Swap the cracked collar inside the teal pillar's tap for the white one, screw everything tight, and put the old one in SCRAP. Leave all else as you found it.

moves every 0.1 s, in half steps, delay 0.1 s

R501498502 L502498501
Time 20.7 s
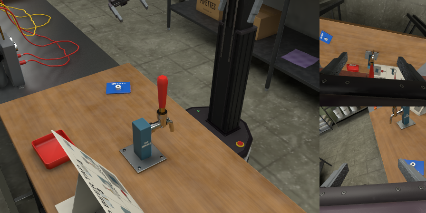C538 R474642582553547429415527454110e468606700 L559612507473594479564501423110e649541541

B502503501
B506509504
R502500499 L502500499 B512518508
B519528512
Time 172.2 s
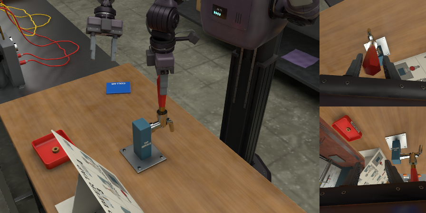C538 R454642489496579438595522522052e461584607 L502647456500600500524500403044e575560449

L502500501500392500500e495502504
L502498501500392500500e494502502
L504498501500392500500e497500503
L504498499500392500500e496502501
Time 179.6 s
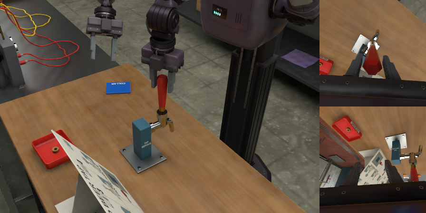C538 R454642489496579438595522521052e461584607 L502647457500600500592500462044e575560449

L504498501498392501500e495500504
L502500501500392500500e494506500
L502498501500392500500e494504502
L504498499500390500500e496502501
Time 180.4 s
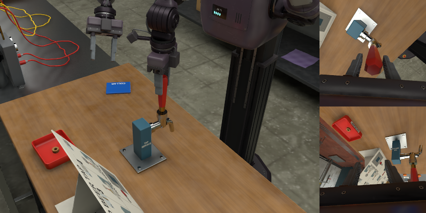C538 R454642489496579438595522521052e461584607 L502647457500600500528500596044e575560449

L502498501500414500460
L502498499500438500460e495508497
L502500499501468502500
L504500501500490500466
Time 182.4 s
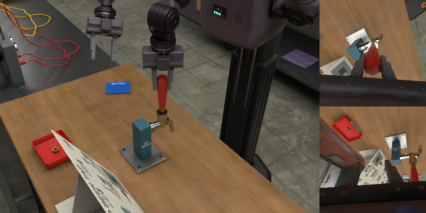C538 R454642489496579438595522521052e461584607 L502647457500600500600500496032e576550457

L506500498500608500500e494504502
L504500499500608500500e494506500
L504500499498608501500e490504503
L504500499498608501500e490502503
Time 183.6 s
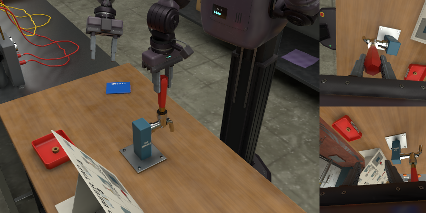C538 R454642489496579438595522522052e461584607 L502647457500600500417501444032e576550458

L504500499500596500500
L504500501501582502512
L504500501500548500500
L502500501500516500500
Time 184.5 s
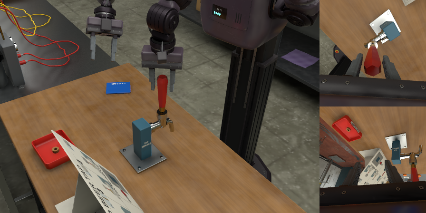C538 R454642489496579438595522521052e461584607 L502647457500600500401500511044e576549460

L504498501500452500500
L504498501500406500500
L504500499500394500500
L502500499500392500500
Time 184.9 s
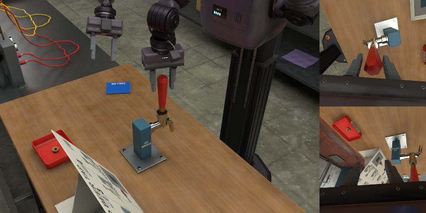C538 R454642489496579438595522521052e461584607 L502647457500600500406500466044e576551457

L502500501500392500500
L504498501500392500500
L504498501500392500500
L502500501500392500500
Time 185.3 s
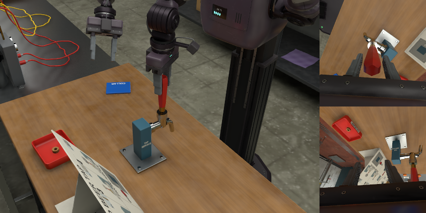C538 R454642489496579438595522521052e461584607 L502647457500600501463501407044e576557451

L502500499500392500500e492514494
L504498499500392500500e494506500
L504498501500392500500e494504502
L504500501500392500500e494504500
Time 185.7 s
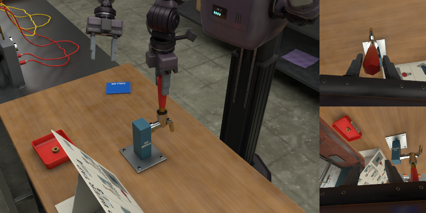C538 R454642489496579438595522522052e461584607 L502647457500600501544501410044e576560449

L504500501500392500500e493500504
L502498501500392500500e493502504
L502498501500392500500e493502504
L504498499500392500500e493500504
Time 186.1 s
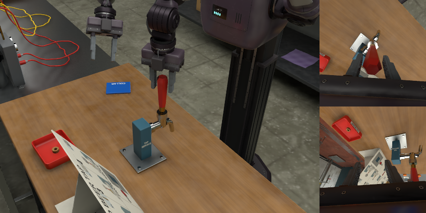C538 R454642489496579438595522521052e461584607 L502647457500600500596500472044e576560449

L504500499500392500500e494502502
L504500501500392500500e493500504
L504498501500392500500
L502498501500392500500e494504502
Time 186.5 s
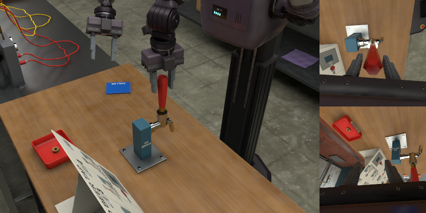C538 R454642489496579438595522521052e461584607 L502647457500600500585500553044e576560449

L504500499500392500500e493500504
L504498501500392500500e495500504
L504498501500392500500e495500504
L504500499500396500460e494502502
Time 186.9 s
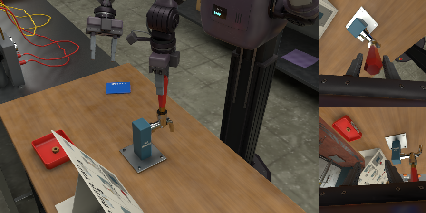C538 R454642489496579438595522522052e461584607 L502647457500600500518500598044e575560449

L502500499500414500460
L502498501500438500460e495498505
L504498501500466500460
L504498501
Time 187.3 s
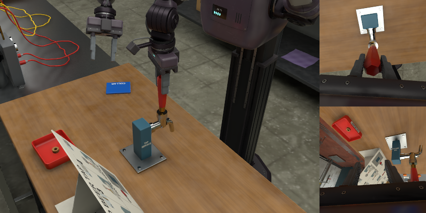C538 R454642489496579438595522522052e461584607 L502647457501600500461500592033e575560449

hold
hold
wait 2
L504498499501534502500
L504498499501572502500e498482515
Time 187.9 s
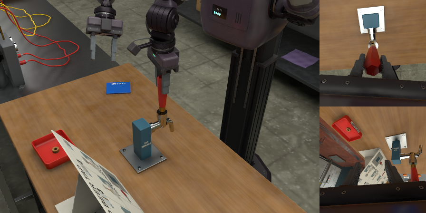C538 R454642489496579438595522521052e461584607 L502647457501600500460500591033e575560449

L504498501500592500500
L502498501498604501500
L502498501498608501500e495478526
L504498501500608500500
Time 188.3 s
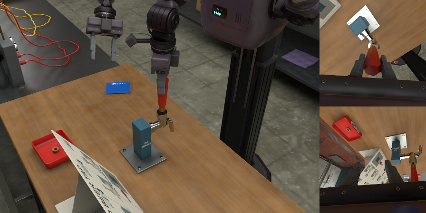C538 R454642489496579438595522522052e461584607 L502648457500600500525500597033e576555453

L504498501500608500500
L504498501500608500500e494488514
L504498499500608500500e494496508
L504498499500608500500e493500506
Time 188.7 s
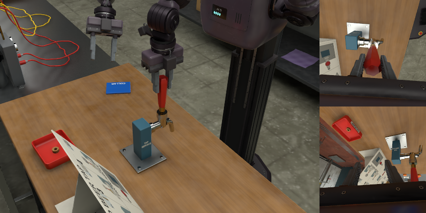C538 R454642489496579438595522521052e461584607 L502648457500600500589500546033e576551457

L504498499500608500500e495502504
L504498501498608501500e494504500
L504498501498606501500e494506500
L504498499500608500500e492504502
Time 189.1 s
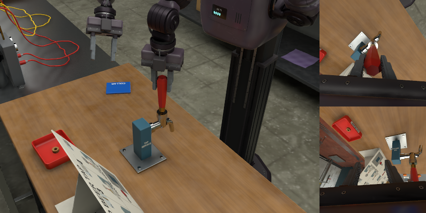C538 R454642489496579438595522521052e461584607 L502648457499600500594501465033e576551457

L504498499500608500500e493502504
L504498499498608501500e493500504
L504498499498608501500e493500504
L504498499498608501500e493500504
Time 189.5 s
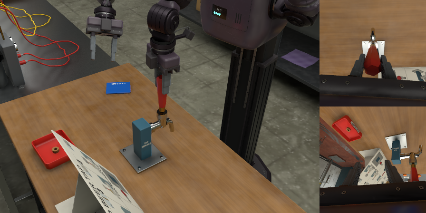C538 R454642489496579438595522521052e461584607 L502648457500600501537501407033e576551457

L504498499498608501500e492502502
L504498499498610501500e492504502
L504498499498610501500e493502504
L504498499498608501500e493502504
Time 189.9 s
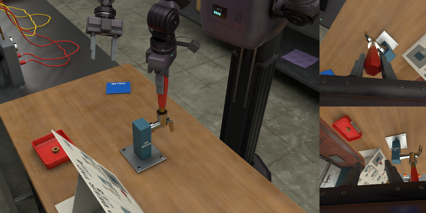C538 R454642489496579438595522521052e461584607 L502648457500600501456501410033e576551457

L504498499498608501500e492504502
L502498499500606500500e492504500
L502498499500596500500e493500504
L504498501500582500511
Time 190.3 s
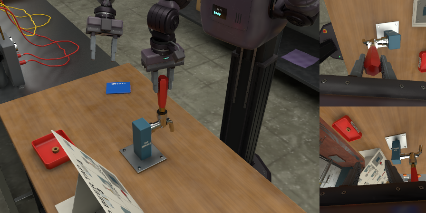C538 R454642489496579438595522521052e461584607 L502648457500600500404500472033e576551457

L504498501500548500500
L504498501500516500500
hold
hold
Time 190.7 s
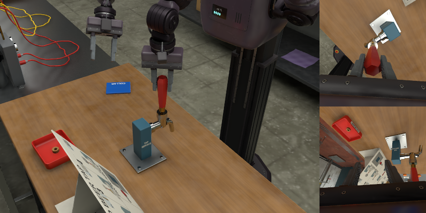C538 R454642489496579438595522521052e461584607 L502648457500600500401500511035e576549459

hold
hold
hold
L502498501500452500500
L502498501500406500500
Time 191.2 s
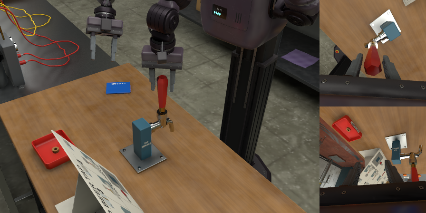C538 R454642489496579438595522521052e461584607 L502648457501600500400501506044e576549459

L504500499500394500500
L504500499498392501500
L504500499498392501500
L504498501500392500500
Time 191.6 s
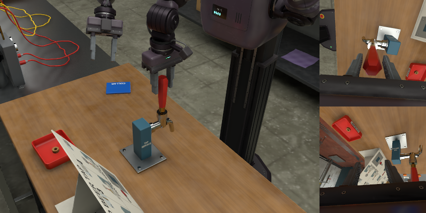C538 R454642489496579438595522521052e461584607 L502648457500600500428500430044e576555454

L504498501500392500500
L502500501500392500500
L502500499500392500500e495512495
L504498499500392500500e496504501
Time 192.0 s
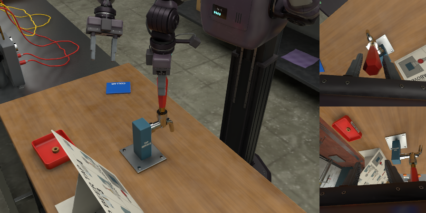C538 R454642489496579438595522521052e461584607 L502648457500600501504501400044e575561449

L504498501498392501500e497500503
L504500501500392500500e496502501
L502498501500392500500e494502502
L502498501500392500500e495500504
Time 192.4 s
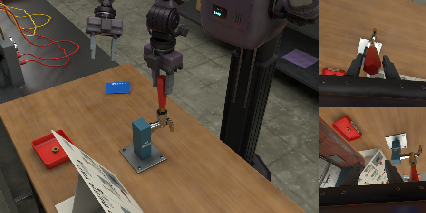C538 R454642489496578438595522521052e461584607 L502648457500600500576500436044e575560449

L502500501500392500500e494502502
L504500501500392500500e495500504
L504498499500392500500e497500503
L504498499500392500500e495502504
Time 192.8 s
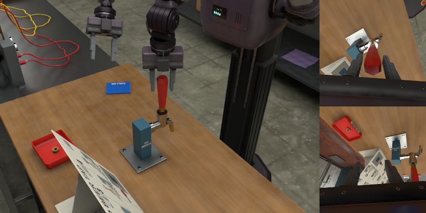C538 R454642489496579438595522521052e461584607 L502648457500600500599500513044e575560449

L504498501500392500500e494506500
L504498501500392500500e494504500
L502500499500392500500e495500504
L502500499500392500500e494504502
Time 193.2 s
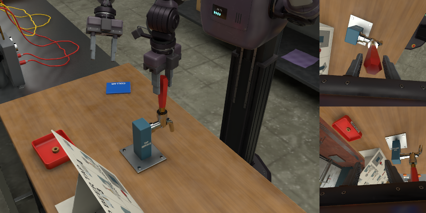C538 R454642489496579438595522521052e461584607 L502647457500600500556500583044e575560449

L504498501500392500500e495500504
L504498501500394500460e494502502
L504500501500414500460e495498504
L504500501500438500460
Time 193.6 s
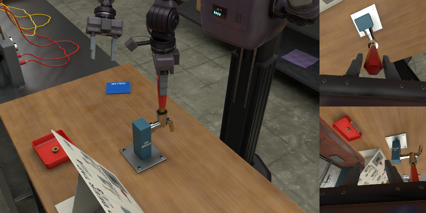C538 R454642489496579438595522521052e461584607 L502648457500600500480500598044e575560449

L504498501500468500500
L502498499500490500500
L502498499500498500465
hold
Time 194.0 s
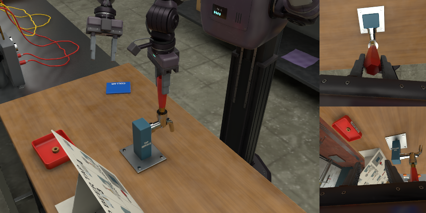C538 R454642489496579438595522521052e461584607 L502648457501600500459500591033e575560449

hold
hold
L504500501501542502500e499490511
L504500501501584502500
L504500501500600500500
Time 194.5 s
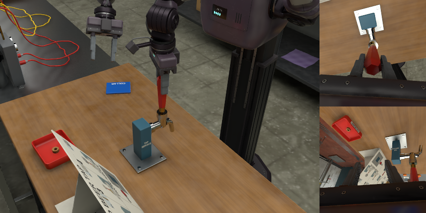C538 R454642489496579438595522522052e461584607 L502648457500600500481500598033e575559450

L502500501500606500500e494478522
L502500501500608500500
L504500501500608500500
L504500501500608500500e497478526
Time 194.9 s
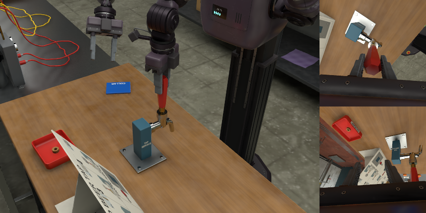C538 R454642489496579438595522521052e461584607 L502648457500600500558500581033e576554454

L504500501500608500500e495486518
L504500501500608500500e495500504
L504500499500608500500e494504502
L504500499500608500500e494504502
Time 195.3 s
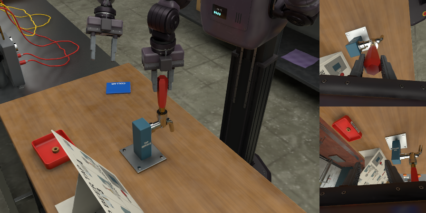C538 R454642489496579438595522521052e461584607 L502648457499600500599501511033e576551457

L504500499500608500500e493506498
L504500499499608498500e492502502
L504500499500608500500e493500506
L506500498498608501500e495502504
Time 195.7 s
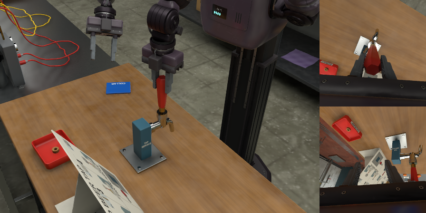C538 R454642489496579438595522521052e461584607 L502648457500600501575501434033e576551457

L504500501498608501500e492504500
L504500499498608501500e492504502
L504500499500606500500e491502505
L504500499500602500500e493502504
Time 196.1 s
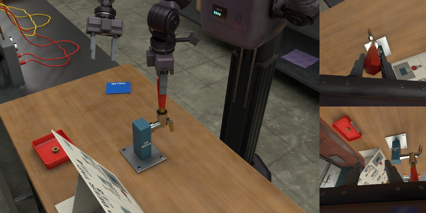C538 R454642489496579438595522521052e461584607 L502648457500600501502501400033e576551457

L504500499498596501500e491502505
L504500499498578501500e492506500
L504500499498560501500
L504500499500544500500
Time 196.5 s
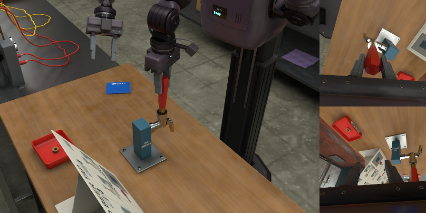C538 R454642489496579438595522521052e461584607 L502648457500600500440500420033e576551457

L502500499500532500500e493502504
L502500499500528500500e493508496
L504498499498526501500e492510494
L504498499498520501500
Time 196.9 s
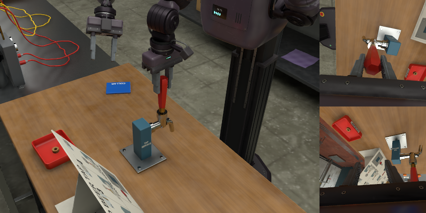C538 R454642489496578438595522521052e461584607 L502648457500600501422500438033e576551458

L504498499500512500500
L504498499500510500500
L504498501500510500500
L502498501498510501500
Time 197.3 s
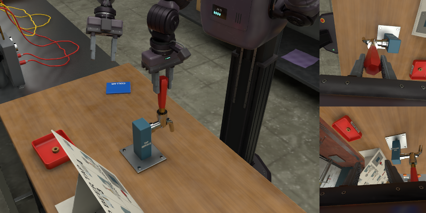C538 R454642489496579438595522521052e461584607 L502648457500600501416501446033e576551457

L502498501500512500500
L504498499500518500500
L504500499500524500500e495506497
L504500499500528500500
